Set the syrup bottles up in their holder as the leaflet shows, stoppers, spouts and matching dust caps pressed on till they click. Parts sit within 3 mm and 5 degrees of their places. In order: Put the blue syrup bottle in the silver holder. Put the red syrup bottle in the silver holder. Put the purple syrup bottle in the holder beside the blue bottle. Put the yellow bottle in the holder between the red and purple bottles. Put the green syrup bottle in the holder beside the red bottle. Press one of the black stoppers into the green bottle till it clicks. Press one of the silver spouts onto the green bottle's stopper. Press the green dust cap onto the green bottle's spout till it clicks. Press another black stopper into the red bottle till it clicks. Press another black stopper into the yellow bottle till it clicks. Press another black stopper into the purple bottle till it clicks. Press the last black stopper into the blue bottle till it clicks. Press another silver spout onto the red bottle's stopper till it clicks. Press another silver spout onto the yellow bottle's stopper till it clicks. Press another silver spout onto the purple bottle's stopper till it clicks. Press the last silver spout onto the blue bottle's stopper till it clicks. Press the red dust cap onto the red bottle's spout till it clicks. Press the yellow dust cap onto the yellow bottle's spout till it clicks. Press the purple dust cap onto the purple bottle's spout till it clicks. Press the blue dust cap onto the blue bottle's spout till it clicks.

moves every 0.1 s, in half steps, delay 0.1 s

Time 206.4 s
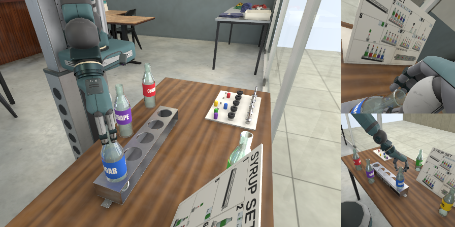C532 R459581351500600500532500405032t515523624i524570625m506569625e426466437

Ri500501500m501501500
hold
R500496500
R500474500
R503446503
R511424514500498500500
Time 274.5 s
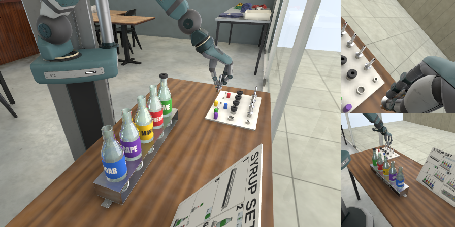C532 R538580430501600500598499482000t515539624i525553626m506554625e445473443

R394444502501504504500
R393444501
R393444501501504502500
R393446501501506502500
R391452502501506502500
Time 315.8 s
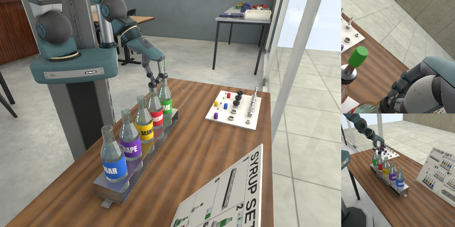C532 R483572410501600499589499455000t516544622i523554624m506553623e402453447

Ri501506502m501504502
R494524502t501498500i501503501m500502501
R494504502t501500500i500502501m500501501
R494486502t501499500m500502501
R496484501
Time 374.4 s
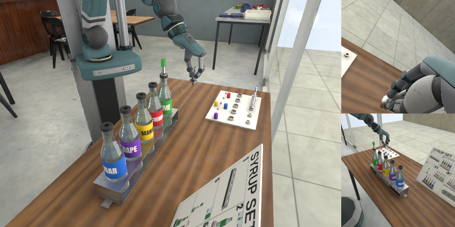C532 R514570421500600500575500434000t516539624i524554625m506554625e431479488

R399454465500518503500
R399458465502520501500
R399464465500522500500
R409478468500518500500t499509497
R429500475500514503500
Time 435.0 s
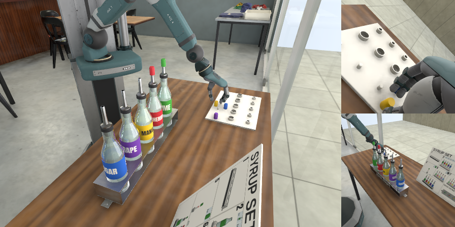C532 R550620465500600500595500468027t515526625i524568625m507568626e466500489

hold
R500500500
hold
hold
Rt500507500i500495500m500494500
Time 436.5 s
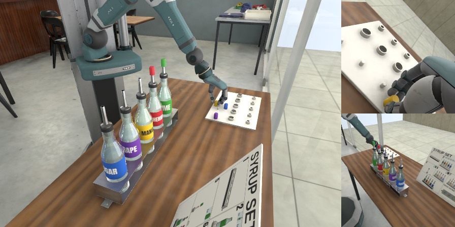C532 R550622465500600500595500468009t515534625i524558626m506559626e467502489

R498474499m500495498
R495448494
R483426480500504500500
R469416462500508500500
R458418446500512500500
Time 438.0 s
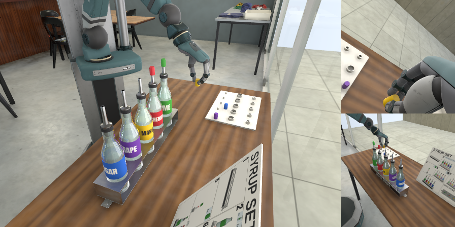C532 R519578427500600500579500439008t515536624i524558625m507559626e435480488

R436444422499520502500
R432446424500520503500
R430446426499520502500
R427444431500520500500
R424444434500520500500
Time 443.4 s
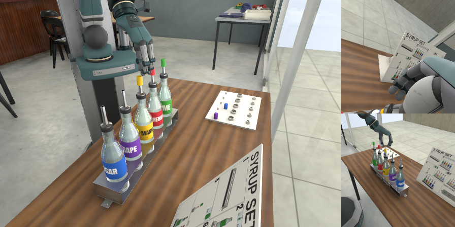C532 R479555392500600500551500414021t515529625i524564625m506565625e418476488

R590552527500482500500m500502500
R583560536498482499500
R579562544498484499500
R576562552501484498500
R576562556501484498500
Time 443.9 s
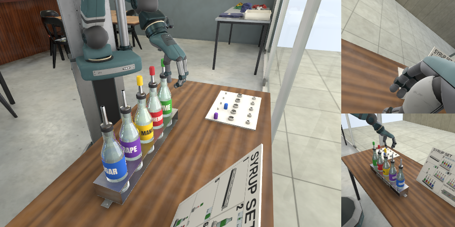C532 R501569400500600500564500423028t515525625i524567625m506568625e428480482

R573562559500482500500
R570562560498482499500
R569562561498482499500
R568562563501484498500
R568560563501484498500
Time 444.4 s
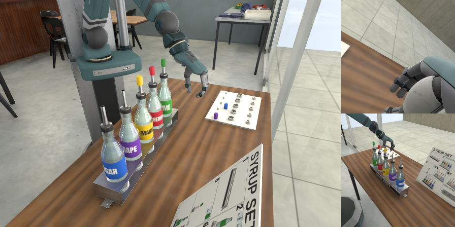C532 R519585414500600500575500434028t515525625i524567625m506568625e438484480

R568560563500484500500
R566562562500482500500
R566562562500484500500
R565564560501486498500
R560562557500486497500
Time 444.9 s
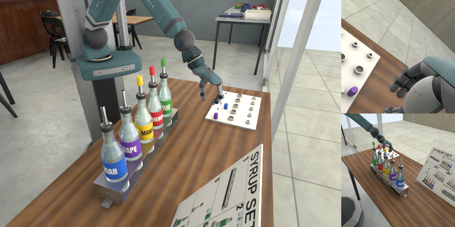C532 R536601430499600500584501446028t515525625i524567625m506568625e451491479

R545554546498488499500
R532542534500492500500
R517524518
hold
hold
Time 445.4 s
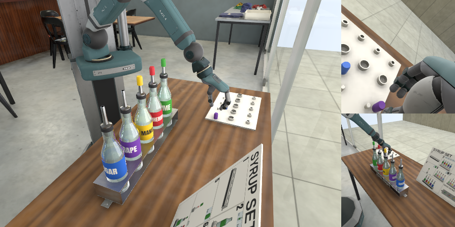C532 R545612438499600500588501452028t515525625i524567625m506568625e460499480

hold
R502526501
R502548501
R500554500
R500540500498500499500
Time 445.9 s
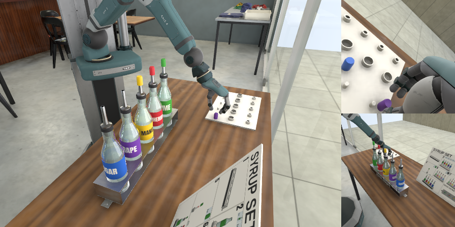C532 R545618438499600500588501452028t515525625i524567625m506568625e463502479

R497524500
hold
hold
R500498500
Rt500507500i500495500m500496500
hold
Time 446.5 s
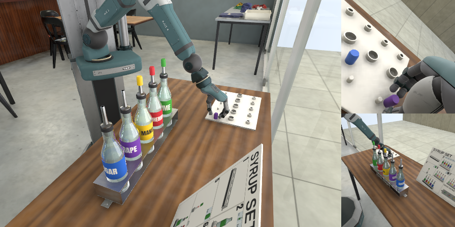C532 R545622438500600500588500452028t515525625i524567625m506568625e465505477

Rt500507499i500495500m500495500
Rt500506499i500494500m500495500
Rt500505500i500495500m500495500
R500500500i500494500m500495500
Rt500498500m500498500
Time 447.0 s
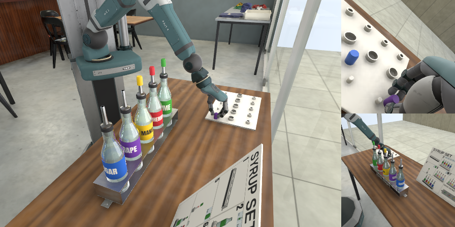C532 R545622438500600500588500452012t515534624i524560626m506561625e465505477

Rt501504498i499498499m500499499
Rt501508497i499497498m500498498
Rt502512496i499497498m500497498
R500496500
R498474499i499496499m500496499
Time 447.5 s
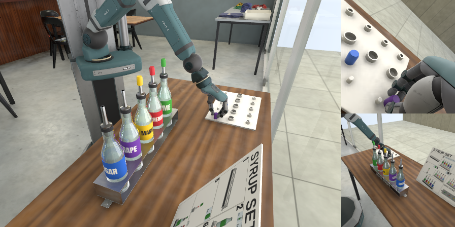C532 R545622438500600500588500452009t515535624i524558625m506560625e465505477

R497446498t501508498i499495499
R487420488500504500500
R474408478500506500500
R462406467500508500500
R451412459500510500500
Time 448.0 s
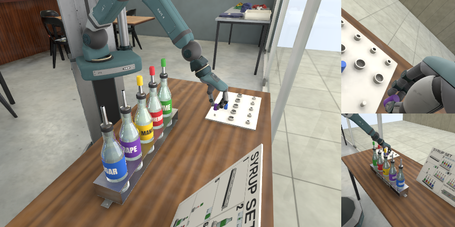C532 R542607436500600500587500450008t515536624i524558626m506560625e458496480

R443420450502514501500
R436428445502516501500
R431432442502516501500
R431438439500516500500
R428442436500518500500
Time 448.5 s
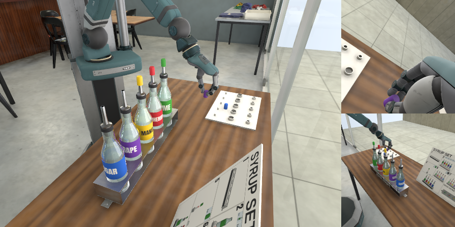C532 R527587424500600500580500440008t515536624i524558626m506560625e443486482

R426444435499518502500
R424444434499518502500
R424444434499518502500
R424444434502520501500
R424444434502520501500
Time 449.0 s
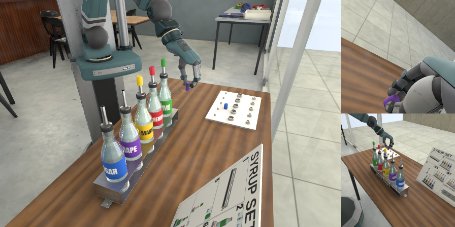C532 R509572408500600500569500428008t515536624i524558626m506560625e431480483

R424446434500518500500
R423446436499518502500
R422444434499518502500
R422446434500520500500
R421450432500520500500
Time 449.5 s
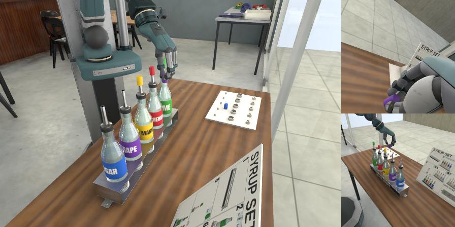C532 R490558392500600500556500417008t515536624i524558626m506560625e424478483

R421456432500518500500
R417468431499518502500
R420482433500518500500
R440508450500514500500
R463528470500508500500
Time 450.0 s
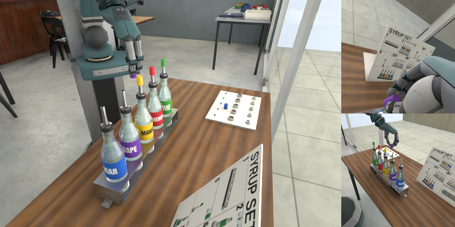C532 R471548375500600500541500409008t515536624i524558626m506560625e420479479

R482526487
hold
R496502499
R497500500t500508498m500496498
hold
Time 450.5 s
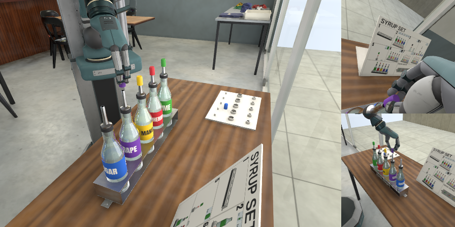C532 R466552371500600500538500407008t515536624i524558626m506560625e419480476

R500506500500500500500
R498512499
R498516499
R500518500
R500520500
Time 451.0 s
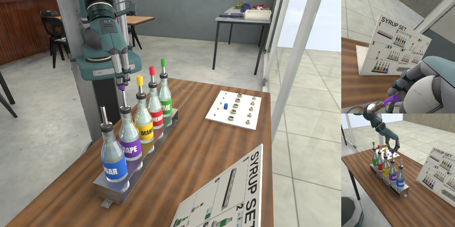C532 R466554371500600500538500407008t514535624i524557626m506560625e419480476

R500518500
R500512500
hold
hold
hold
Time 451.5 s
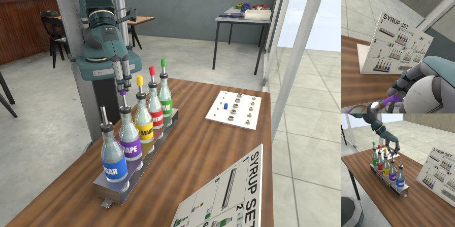C532 R466558371500600500538500407008t514535624i524557625m506560625e420481475

R499508502t502515495i498493497m499493497
R499516502t503522491i498490495m499490495
R499520502m499489495
R500520500t503522491i498489496m500489495
R500520500
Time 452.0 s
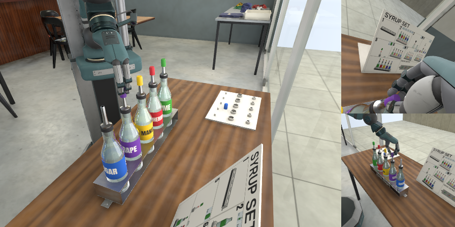C532 R466560372500600500538500407006t515537623i524557625m506560624e420481475

R500522500
R500522500i497488496
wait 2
R500516500t502516494i498491497m500492497
R500512500t502511497i498494498m500494499
R500508500t501508498i499495498m500496499
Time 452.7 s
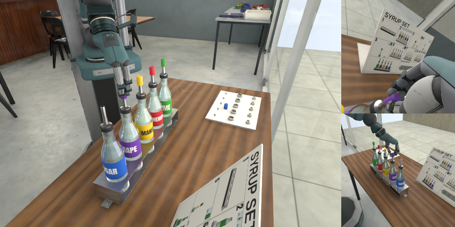C532 R466561371500600499538499407006t515537623i524557625m506559624e420481475

R500506500t501505499i499496499m500497500
R500504500t501504498i499498499m500498499
R500500500t501504499m500499500
R500498500t501503499i499499500
R500496500t501503500m500499500
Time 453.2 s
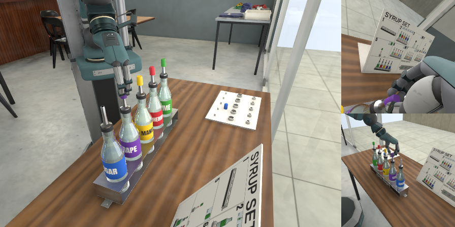C532 R466561371500600500538500407009t515535624i524557625m506560625e420481475

Rt500502500
hold
hold
R501498506t500502499i500499499
R502498511500498500500
R502498514m500499500
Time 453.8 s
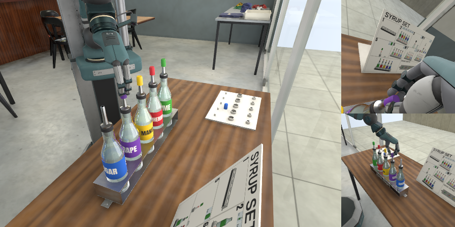C532 R466560372500600500538500407010t515534625i524558626m506560625e420481475

R502498514
hold
hold
R500500493
R500500487
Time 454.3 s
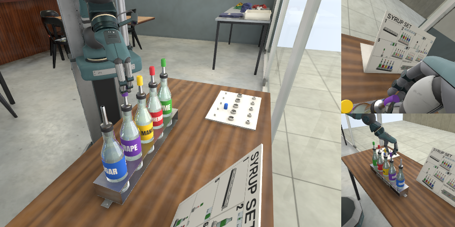C532 R466560374500600500538500408010t515534624i524558625m506560626e419480477

R496500485500502500500
R497500488
R499500492
hold
hold
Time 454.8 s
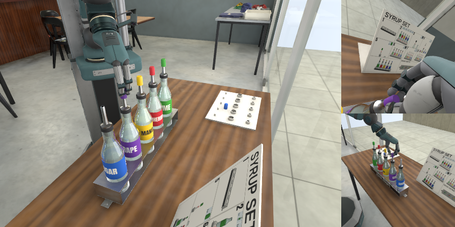C532 R466560371500600500538500407010t515534624i524558625m506560626e420481475

hold
R500498500t500501500i500499500
R500492500t500501500i500499500m500499500
R500470503t500498500i500502500m500502500
R505446506500498500500t500496500i500505500m500505500
R525436526500494500500t500492500i500510500m500508500
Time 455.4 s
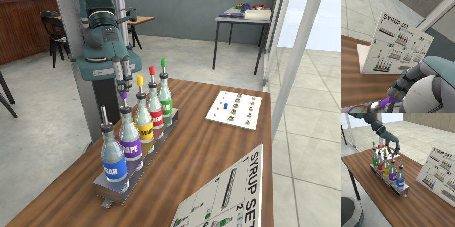C532 R466556371500600500538500407011t515533624i524558625m506561626e420481475

R550446547500488500500
R570478564500482500500
R578512573500480500500
R581536572500480500500i499500500
R580544574500480500500
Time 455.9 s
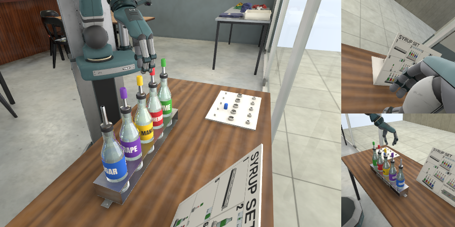C532 R481550385500600500550500413027t515526624i524568625m506568626e420478483

R580552574502480501500
R578554573503480500500
R578556570501480498500
R576556572500480500500
R578556573500480500500
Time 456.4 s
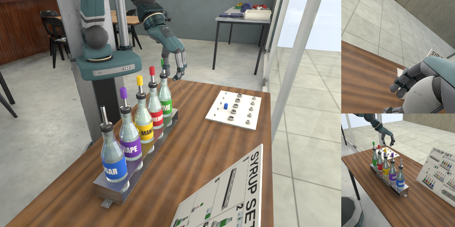C532 R500564403500600500565500424027t515526624i523567625m506568626e425478485

R578556573501480498500
R578554573501480498500
R576554572500480500500
R576554572500480500500
R575556573501480498500
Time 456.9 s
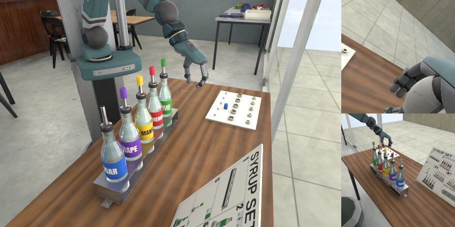C532 R519578420499600500577501437027t515526624i523567625m506568626e434481485

R577556574500482497500
R575554573500482497500
R576554572500482500500
R575554573500482500500
R576556572500482500500
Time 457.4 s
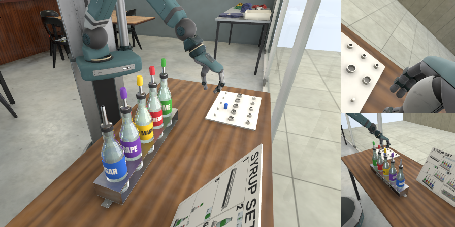C532 R538592438499600500587501451027t515526624i523567625m506568626e447487485

R574558572500482500500
R572560571501484498500
R567558567500486497500
R555550553500488497500
R539542539498492499500
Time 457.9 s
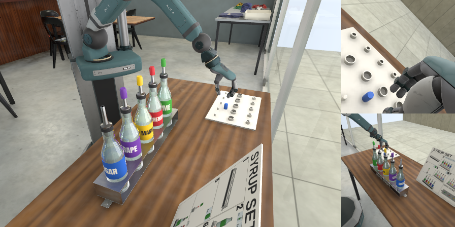C532 R556607455499600500593501464027t515526624i523567625m506568626e463498487

R520524520500496500500
hold
hold
hold
R502524501
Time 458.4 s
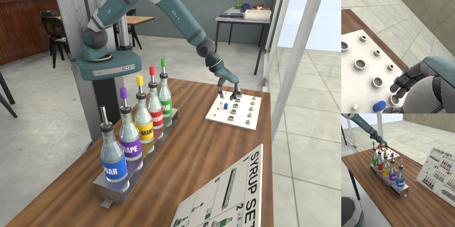C532 R559612459499600500594501467027t515526624i523567625m506568626e467503488

R503548500
R503554500
R501542498
R498522499
R498508499
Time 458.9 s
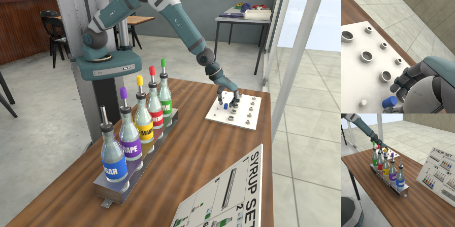C532 R560622459499600500594501467027t515526624i523567625m506568626e471508486

R500500500
hold
Rt501506500i500495500m500494499
hold
Ri500495500m500494500
Rt500504500i500495500m500495500
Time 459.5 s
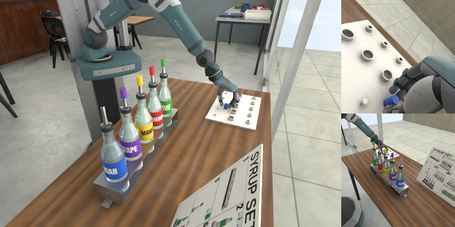C532 R560622459499600500594501467018t515530624i523563625m506563625e472508486

Rt500504500i500495500m500495500
Rt500504500i500495500m500495500
Rt499500500i500495500m500499500
Rt500502499i500499499m500499499
Rt500506498i500498499m500497498
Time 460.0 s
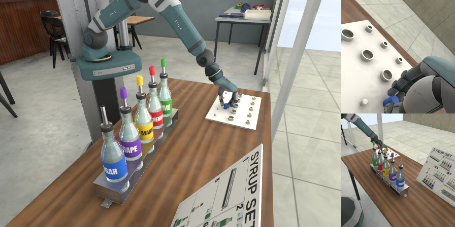C532 R560622459500600500594500467012t515532625i524558626m507559626e472508486

Rt501511497i499498499m500495498
R500496500t501509498m500496499
R498474499i499497499
R492446494i499496498m499496498
R477426478500506500500m499495498
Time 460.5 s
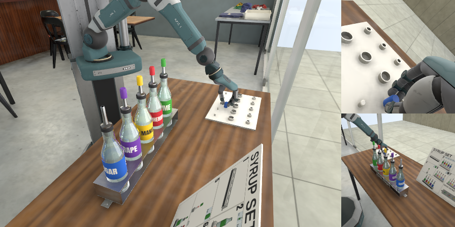C532 R560619459500600500594500467009t515535624i523558626m507559626e471507486

R463418460500510500500
R449422445500512500500t501508497
R439430438500514500500t501509497i500496499
R436440432500516500500t501510497i500495499m500495498
R432446427500518500500
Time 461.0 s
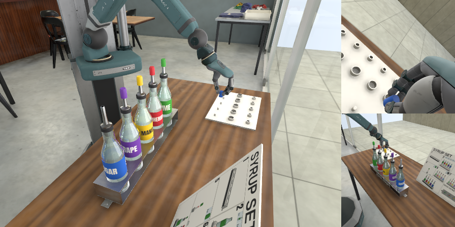C532 R548599447500600500590500457009t516535624i524558625m506559625e458495486

R430450423502518501500
R430450423500518503500
R428452422499518502500
R428454422500518500500
R426454422500520500500
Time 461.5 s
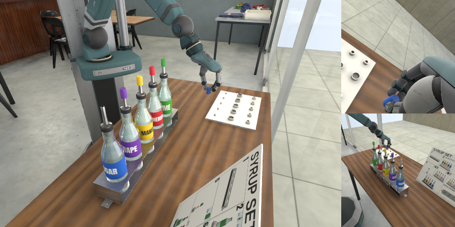C532 R531587428500600500582500443008t516535624i524557625m506558625e445486483

R427454421500520500500
R427454421499520502500
R427454421499520502500
R426454422500520500500
R426454422500520500500
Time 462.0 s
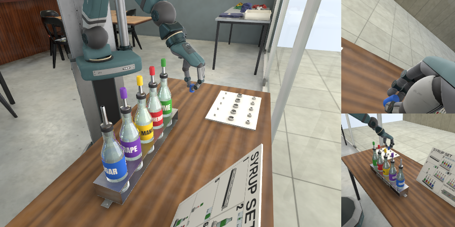C532 R513575409500600500571500429008t516535624i524557625m506558625e434482482

R426454422500520503500
R427454421499520502500
R426454422500520500500
R426454422500518500500
R426454422499518502500
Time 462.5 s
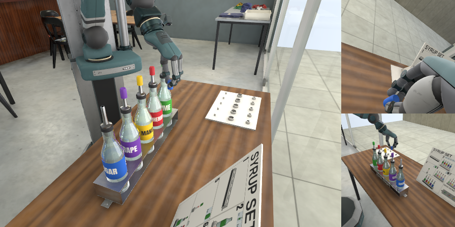C532 R494563390500600500557500418008t516535624i524557625m506558625e427481480

R426454422499518502500
R426456422500518500500
R424456421500518500500
R424460421500518500500
R424466421500518500500
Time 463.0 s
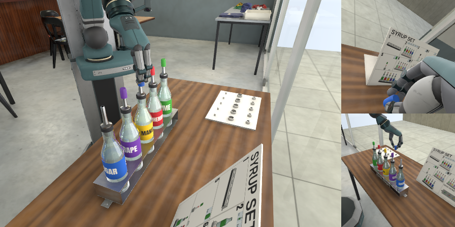C532 R476551370500600501543501410008t516535624i524557625m506558625e424482474

R422478420500518500500
R424494424497516500500
R443518446497512500500
R465534469
R485526486
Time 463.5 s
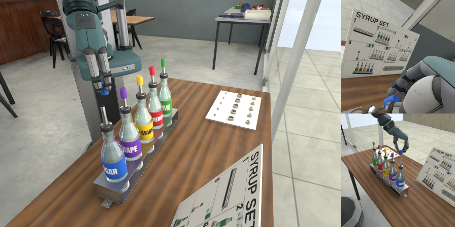C532 R460550353500600500530500405008t516535624i524557625m506558625e421487464

R494510495
hold
hold
R501506496
R500514493i498495498
